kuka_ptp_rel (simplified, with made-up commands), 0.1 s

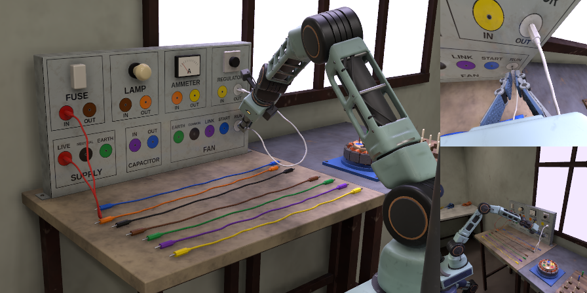R joints 1 37 -24 84 30 10 -54, 762 -262 110, 72 -34 -61, 0 -87 49, 11. Torso joints 221. Base. Camera -421 831 504, 74 -62 -28, -64 -77 2

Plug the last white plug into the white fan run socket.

PTP_REL {A1 -0.10, A2 0.39, A3 -0.18, A4 -0.54, A5 0.00, A6 0.23, A7 0.22}
GRIP(0.0)
